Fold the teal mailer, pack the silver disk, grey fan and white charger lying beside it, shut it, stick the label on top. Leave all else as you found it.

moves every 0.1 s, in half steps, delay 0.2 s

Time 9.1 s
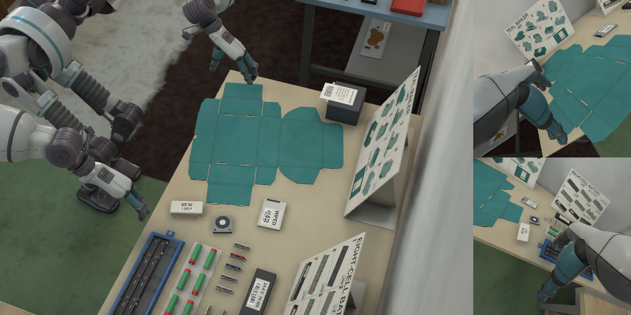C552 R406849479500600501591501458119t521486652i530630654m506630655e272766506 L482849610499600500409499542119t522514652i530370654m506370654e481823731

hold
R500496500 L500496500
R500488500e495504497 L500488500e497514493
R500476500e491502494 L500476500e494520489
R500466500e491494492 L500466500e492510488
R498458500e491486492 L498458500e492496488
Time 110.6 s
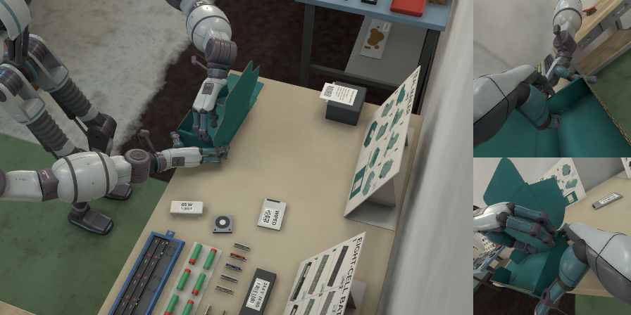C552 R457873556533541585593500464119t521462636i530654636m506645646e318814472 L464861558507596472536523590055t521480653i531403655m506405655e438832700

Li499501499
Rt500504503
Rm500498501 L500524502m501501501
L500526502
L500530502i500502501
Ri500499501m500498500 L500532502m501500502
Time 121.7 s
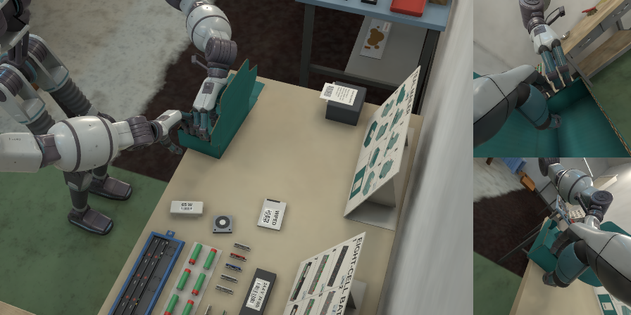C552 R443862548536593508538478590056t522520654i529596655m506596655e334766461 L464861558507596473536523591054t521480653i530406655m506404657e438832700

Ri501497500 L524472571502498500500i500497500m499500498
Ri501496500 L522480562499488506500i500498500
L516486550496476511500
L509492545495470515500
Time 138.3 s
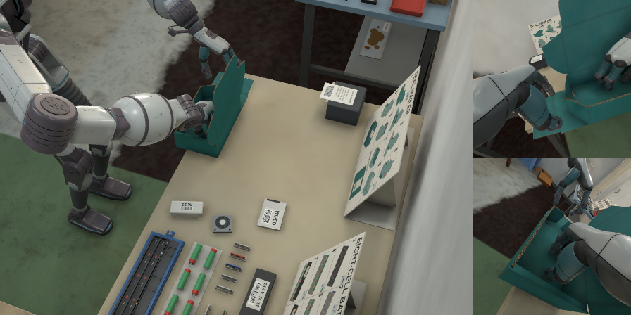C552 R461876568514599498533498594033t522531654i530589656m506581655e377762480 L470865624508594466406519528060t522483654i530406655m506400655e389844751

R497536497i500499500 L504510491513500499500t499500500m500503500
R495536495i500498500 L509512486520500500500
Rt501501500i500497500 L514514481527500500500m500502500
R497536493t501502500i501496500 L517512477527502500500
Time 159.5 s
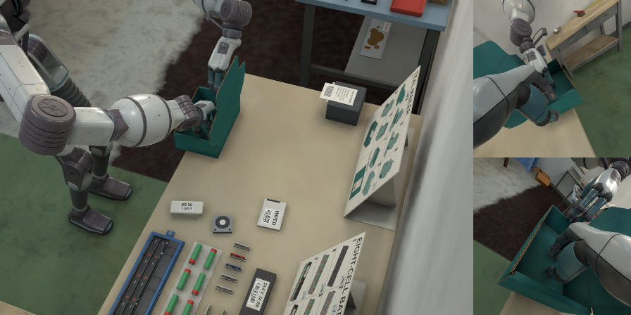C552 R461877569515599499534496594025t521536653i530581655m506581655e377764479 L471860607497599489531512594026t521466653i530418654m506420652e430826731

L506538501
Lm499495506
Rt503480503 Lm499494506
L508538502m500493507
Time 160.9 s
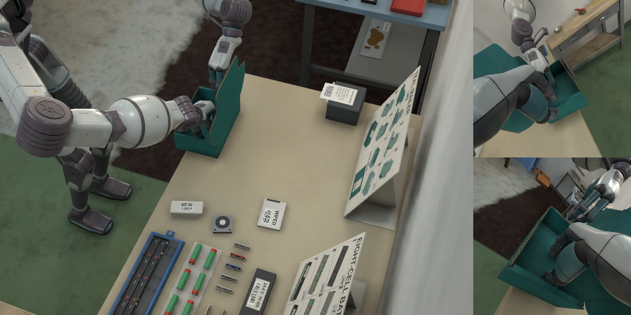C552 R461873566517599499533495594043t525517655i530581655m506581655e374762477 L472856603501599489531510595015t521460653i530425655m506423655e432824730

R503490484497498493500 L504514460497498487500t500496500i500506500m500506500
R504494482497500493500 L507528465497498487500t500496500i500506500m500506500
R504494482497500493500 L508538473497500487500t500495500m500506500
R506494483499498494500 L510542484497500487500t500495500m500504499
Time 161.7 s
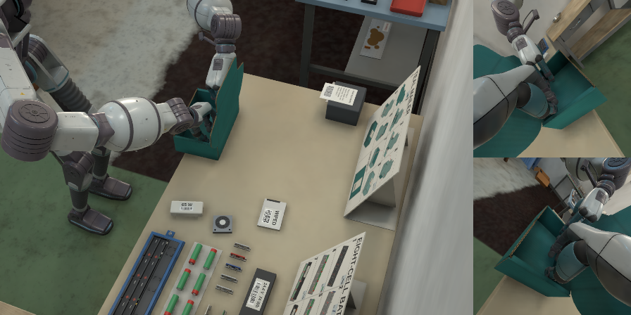C552 R463868560527596498531494595026t522534653i530581655m506581655e367761473 L475865590520597486532507594000t522451654i530435655m506436654e432830723

Lt502485494i499513494m500504498
R501508496500500500500 Lt501495497i499507497m500501499
R500508498t500495501 L503510505t500503500i500502499m500499501
Rt500494501 Lm500499501
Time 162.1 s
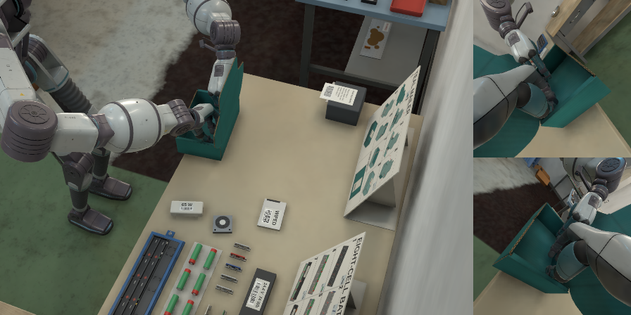C552 R465869558530595497530494595022t521539653i530581655m506581655e367762473 L478868589526595485532506595000t521446652i530435655m506438653e430832721

Rt500493501 Lt500503500i500502499
hold
Rt500492501
hold
Rt500491501 B501500500
B503500500
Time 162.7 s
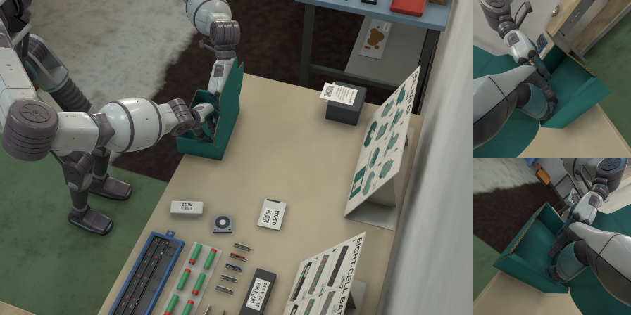C552 R465869558530595496531494595023t521538653i530581655m506581655e368761474 L478869588526595485532506595000t520447651i530433655m506437654e431832721

Rt500491501 B504500500
Rt500490501 B505500500
Li500502500 B507500500
Rt500490501 Lt500504501 B508500500
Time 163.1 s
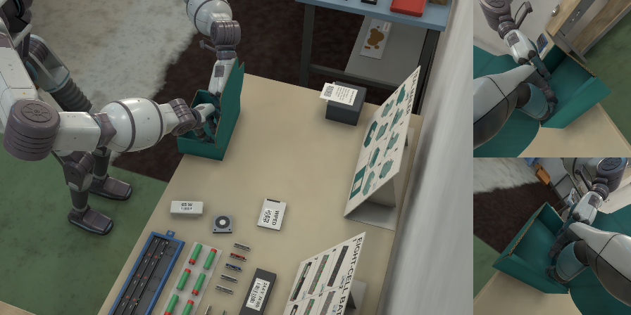C552 R467869558530595496531495595024t521537653i530581655m506581655e369761473 L479869588526595485532506595000t521447651i530433655m506437654e431832721

Rt500489501 B509500500
Li500503499 B510500500
B510500500
B510500500
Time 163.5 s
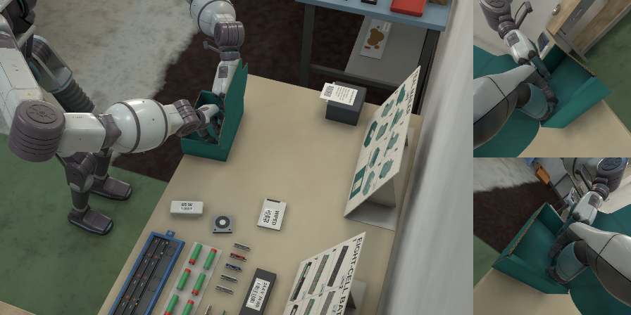C552 R470869557530595496531495595025t521536653i530581655m506581655e372761472 L482869587526595485532506595000t521446651i531433656m506437654e434832720

Rt500489501 B510500499
B510500499
Rt500489502 B510500500
B510500500
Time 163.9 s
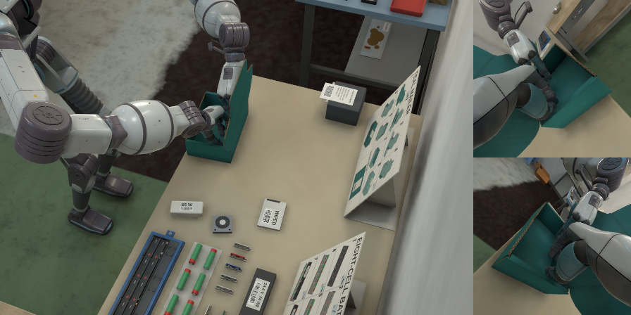C552 R474869555530595496531495595025t521535653i530581655m506581655e376761471 L486869585526595485532506595000t521446651i531433655m506436654e439832718

Li500502499 B509500500
B508500500
B507500500
B506500500
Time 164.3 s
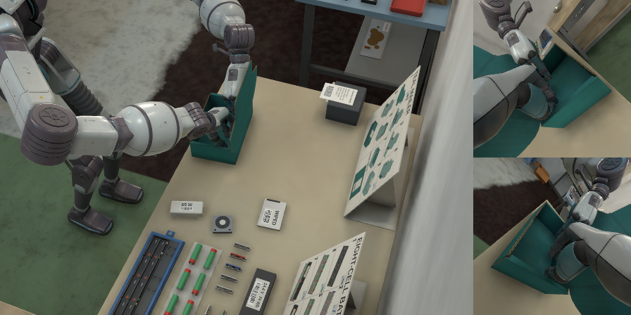C552 R478869554530595496531495595027t521534654i530581655m506581655e380761470 L490869584526595485532506595000t521446651i531433655m506436654e443832717

Rt500491500 Lt499505501 B504500500
B503500500
Rt500491500
Rt500491501
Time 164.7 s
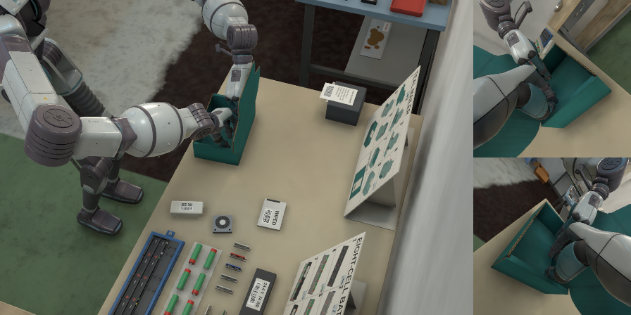C552 R480869553530595496531495595026t521534653i530581655m506581655e382760469 L492869583526595485532506595000t521446651i531433655m506436654e445832716

B502500500
B503500500
B505500500
B506500500
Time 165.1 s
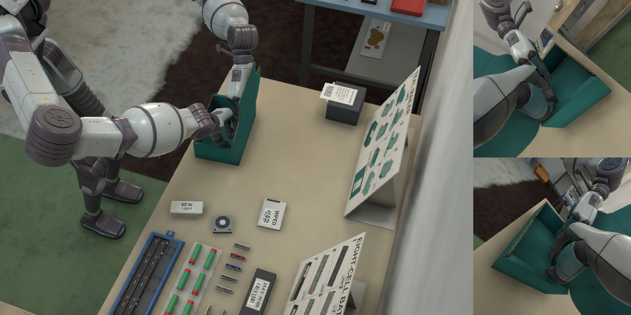C552 R480869553530595496531495595026t522535653i530581655m506581655e383761468 L493869583526595485532506595000t521446650i531433655m506436654e446832716

B508500500
B509500500
Rt500490501 B509500500
B509500500
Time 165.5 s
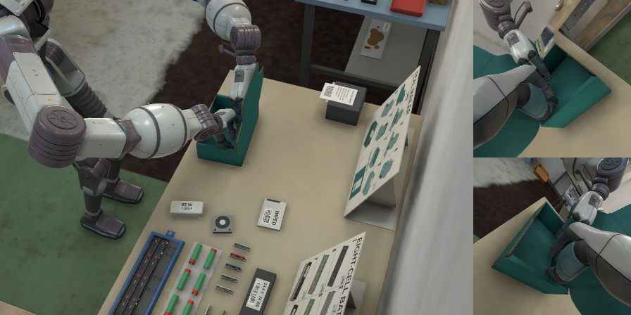C552 R483869552530595496531495595026t522535653i530581655m506581655e385761468 L495869582526595485532506595000t521446650i531433655m506436654e448832715

B510500500
B511500500
B511500500
Rt499490501 B510500500
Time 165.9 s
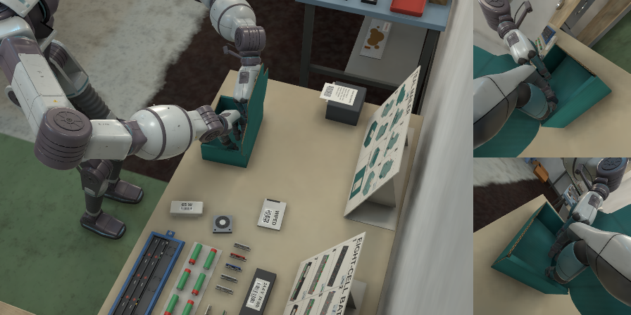C552 R487869551530595496531495595026t522535653i530581655m506581655e389761466 L499869580526595485532506595000t521446650i531433655m506436654e452832713

B509500500
B508500500
B507500500
B506500500
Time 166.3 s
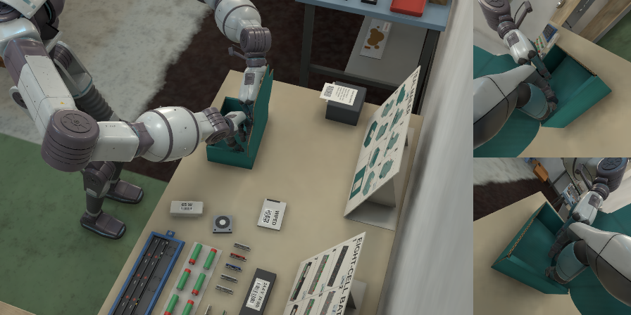C552 R491869549530595496531495595026t521535653i530581655m506581655e393760465 L503869579526595485532506595000t521446650i531433655m506436654e456832712

B505500500
B504500500
hold
hold
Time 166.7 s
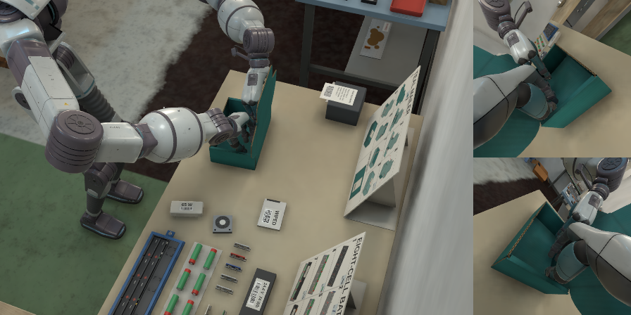C552 R493869548530595496531495595026t521535653i530581655m506581655e396761464 L506869578526595485532506595000t521446650i531433655m506436655e459832711

hold
R502500500500500500500 L502500500500500500500
hold
Rt500491501
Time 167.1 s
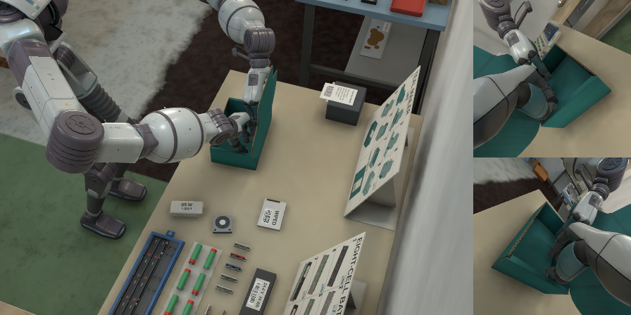C552 R494869548529595495531495595026t521535653i530581655m506581655e396761464 L506869578526595486532505595000t520446650i531433655m506436655e459832711

R497504497t500495501
Rt501496501
Rt501497500
Rt501498500
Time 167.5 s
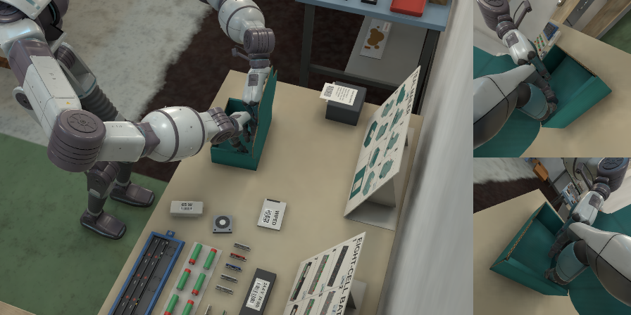C552 R494868549530595495531495595031t521530654i530581655m506581655e397760464 L506868578527595486532505595000t520447651i531433655m506437654e459832710

Rt501499500 Lt500503501
Rt501499500
Rt501499500
Rt501500500 Li500502500
hold
Rt501500500 Li499503499
Lt500502501
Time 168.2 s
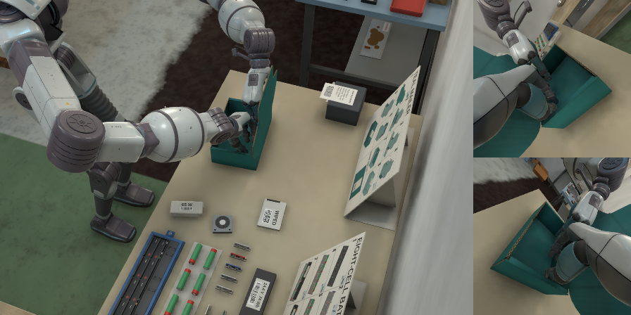C552 R494868548530595495531495595028t521533653i530581655m506581655e397760464 L506868578526595486532505595000t520448651i531434655m506437654e459832710

hold
hold
Rt501499500
Lt501502500
hold
Rt500499501
hold
hold
Rt500499500
hold
hold
hold
hold
Rt499498500
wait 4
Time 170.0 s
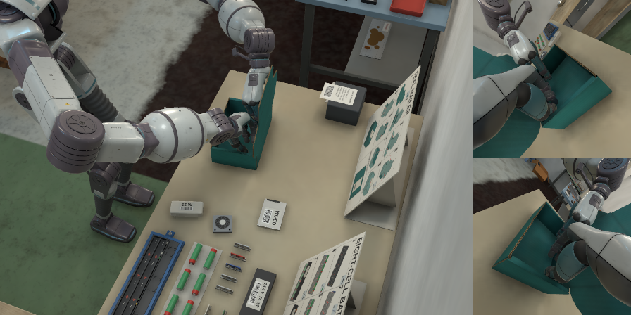C552 R494869548529595495531495595025t521535653i530581655m506581655e396760464 L506868578526595486532505595000t520448651i530434655m506437654e459832711

hold
hold
hold
hold
Rt500497500
Lt501501501
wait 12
R491460492t500493500i500504500m500504500 L487460501498502502500t501504501i500499500m500497500
R483420484t500488500i500507500m500507500e459460479 L477420503495502503500t500516502i501487502m500490501
R474402470t500487500i500510500m500510500e442454473 L477400522495502503500t500528502i501475501m500476501
R462420457502502502500t500491500i500511500m500511500e429468469 L478414546497504503500t500528500i500473499m500472500
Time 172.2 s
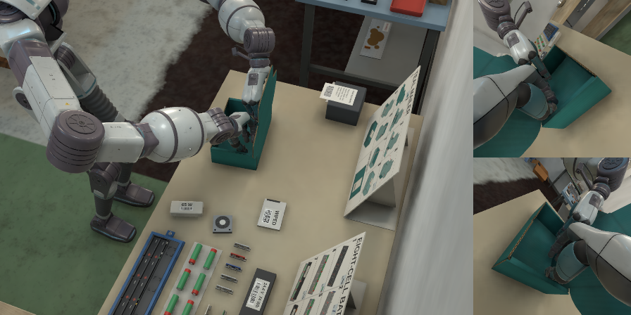C552 R493866548529596495531495595029t521533653i530582655m506582655e395759463 L505866578526596485532506594000t521449652i530434655m506436654e460832711

R463444445503516503500t500493500i500511500m500511500e425472470 L491430572495504503500i499481498m500481499
R464466439505530505500t500492500i500511500m500511500 L502450588i499491499m500489499
R467482436507538506500t500490500i500510500m500511500e425490476 L505460599497502505500t500502500m500496500
R469486432509542506500t500489500i500510500m500511500e425504478 L505460601497504505500t501500501i499500500
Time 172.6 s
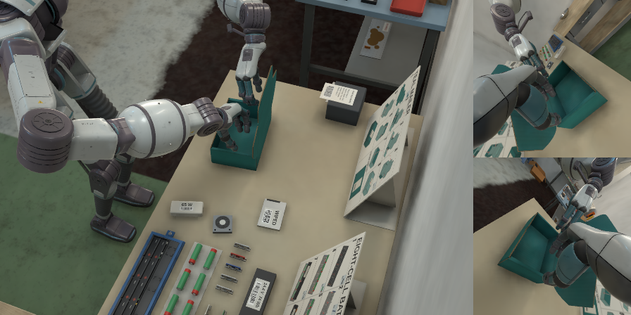C552 R487849539529596495535494593055t521520653i530595655m506595655e381751457 L501847586524595481534510593051t521479653i531406655m506408655e460824720

R472490431509546508500t500491500i500509500m500509500e421518477 L505460601497504503500
R474492429507546508500e423522479 L505462593497504503500
R479494426507546506500e432518485 L504478558
R485496425507546506500e441512489 L502494521
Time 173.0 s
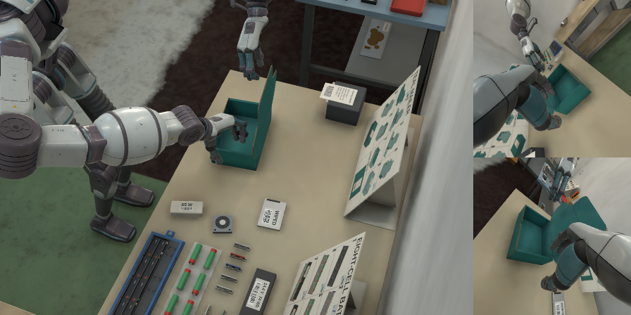C552 R480845524522597493562491578081t521507653i530608655m506609655e364751452 L502838607522595478536513592057t521481653i530403655m506404655e453815738

R497500426509546506500e455508492 L502502502
R510506426509546506500
R528512434507546508500
R548514447507546508500
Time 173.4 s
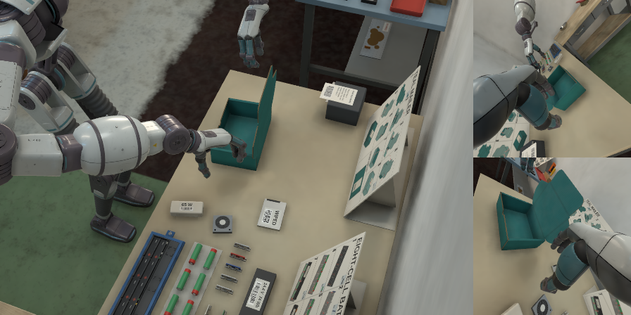C552 R476845509515599492585491551085t521505653i530611655m506611655e351754449 L503835615521595477537514592056t521481654i529404655m506404655e450812744

R563518462507544506500
R572520470505544505500
R572522477505546505500e576510516
R572522480505546505500
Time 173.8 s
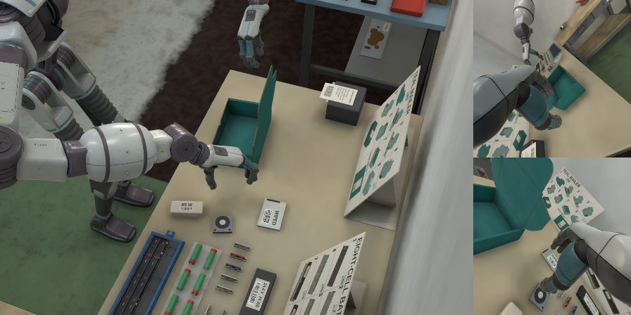C552 R485848497507600495598494519085t521505653i530611655m506611655e356757450 L503835615521595477537514592056t521481654i529404655m506404655e451812744

R573520483505546505500
R569524484507542506500
R545514491504526501500
hold
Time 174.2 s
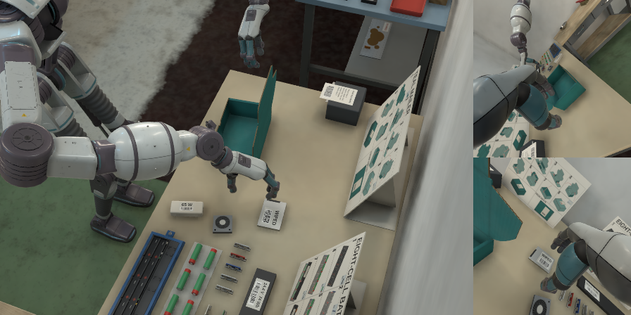C552 R500852492501600499599499485085t521505653i530611655m506611655e373759454 L503836615520595477537514592056t521481654i529404655m506404655e450811744

R500500502
R498498502498500500500
hold
hold
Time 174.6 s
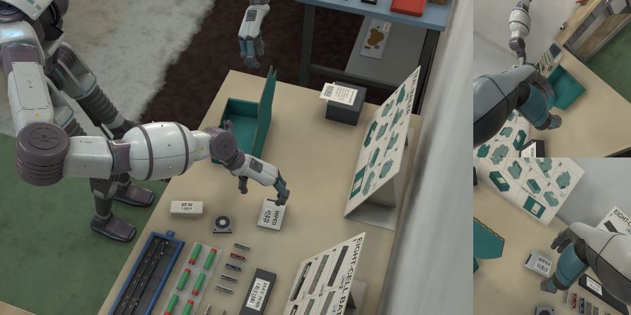C552 R505854491500600500596500474085t521505653i530611655m506611655e378761455 L503836615520595477537514592056t521481654i529404655m506404655e451811744

hold
hold
L498498502
L497496503
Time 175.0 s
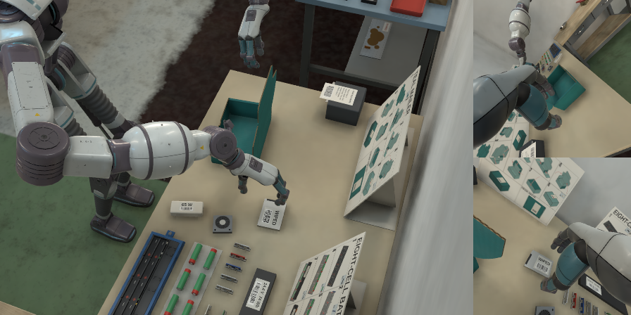C552 R505854491500600500596500473085t521505653i530611655m506611655e378761456 L503836615520595477537514592056t521481654i529404655m506404655e450811744

L498496502
hold
hold
R504506499
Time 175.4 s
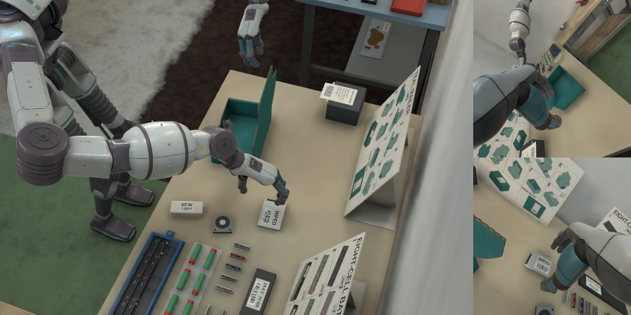C552 R505854491500600500596500473085t521505653i530611655m506611655e378761456 L502835615521595477536514592056t521481654i529404655m506404655e450811744

R527532498e530508511
R548564496e555522522
R546586495500498500500e554538524
R531588496e539544520
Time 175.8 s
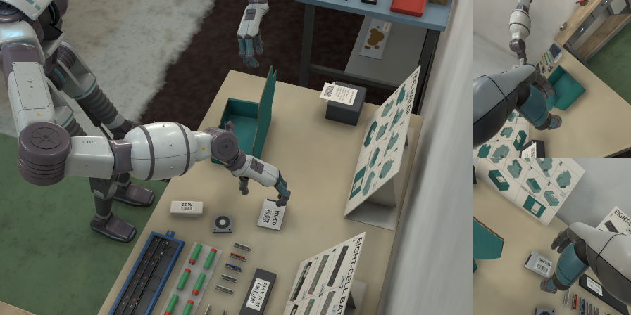C552 R507857490500600500596500473085t521505653i530611655m506611655e381762457 L502835615521595477537514592056t521481654i529404655m506404655e450811744

R511570496e522536513
R500538498
R498522500 L498498502
R498522500
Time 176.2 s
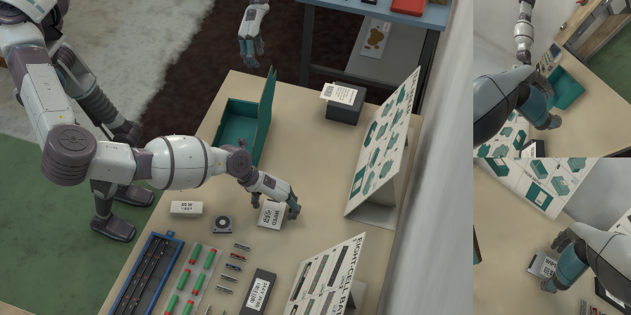C552 R515874490499600500597501474085t521505653i530611655m506611655e390770461 L503835615520595477536514592056t521481654i529404655m506404655e451811744

R500516500
hold
R500502500
hold
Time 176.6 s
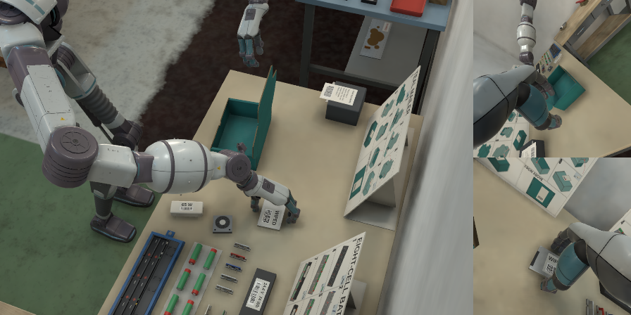C552 R514878490500600500597500474085t521505653i530611655m506611654e391772461 L502835615521595477537514592056t521481654i529404655m506404655e450811744

Rt500503500i500498500m500498500
R500506500t500506500i500495500m500495500
R500508500
R500510500t500506500i500495500m500495500
Ri500495500m500495500
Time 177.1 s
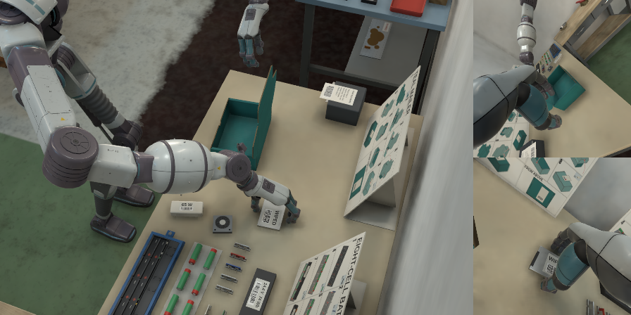C552 R514878490500600500597500474083t521506653i530609655m506609654e391772461 L502835615520595477537514592056t521481654i529404655m506404655e450811744

Rt501506500i500495500m500495500
Ri500495500m500495500
Rt501506500i500495500m500495500
Rt501506500i500495500m500495500
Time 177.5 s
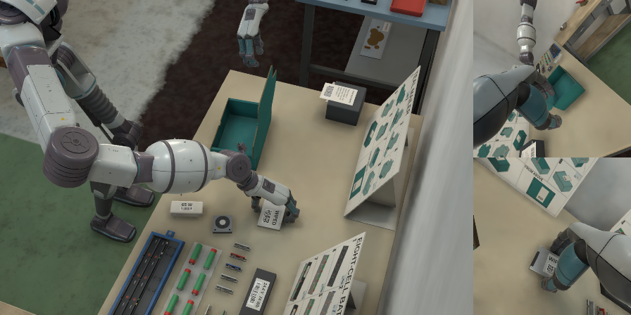C552 R514878490500600500597500474075t521508653i530604655m506604654e391772462 L502835615521595477537514592056t521481654i529404655m506404655e450811744

Rt500506500i500495500m500495500
Rt500507500i500495500m500495500
Rt500501500i500495500m500501500
Ri500495500m500501500
